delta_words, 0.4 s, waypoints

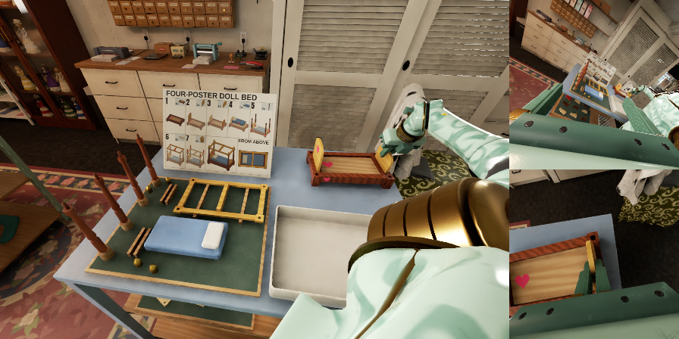R 466 446 621, 2 90 43, 100 0 -5, 7. L -478 175 -199, 21 14 97, 92 -36 -15, 110. Base. Head -48 40. Camera 543, 0 64 77, 100 0 0

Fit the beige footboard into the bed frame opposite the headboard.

R left 3 tipaway 0 close 7 L right 0 B500500500
